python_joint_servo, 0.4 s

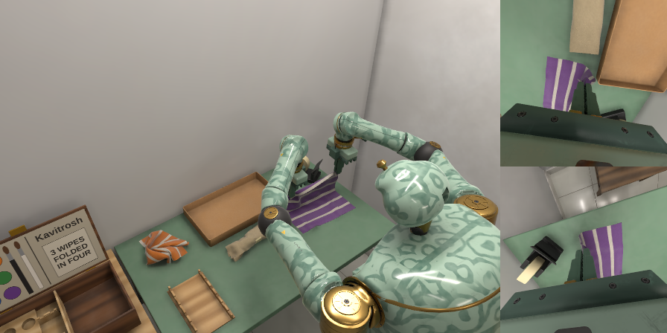R joints 96 39 -65 86 129 -134 7, 599 -243 123, 5 1 -100, -100 7 -5, 2. L joints 103 -4 -75 53 120 -122 4, 614 -29 113, 4 -2 -100, 100 -6 4, 2. Torso joints 200. Base. Camera -165 651 1087, 64 -43 -64, -58 -82 -4
right.servo_j([1.667, 0.676, -1.140, 1.505, 2.245, -2.334, 0.129])
right.gripper.move(0.002)
left.servo_j([1.798, -0.066, -1.315, 0.931, 2.100, -2.134, 0.073])
left.gripper.move(0.002)
torso.move(0.200)
base.move(0.000, 0.000, 0.000)

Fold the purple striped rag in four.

right.servo_j([1.623, 0.735, -1.172, 1.605, 2.271, -2.302, 0.184])
right.gripper.move(0.000)
left.servo_j([1.762, -0.027, -1.337, 1.039, 2.140, -2.144, 0.135])
left.gripper.move(0.000)
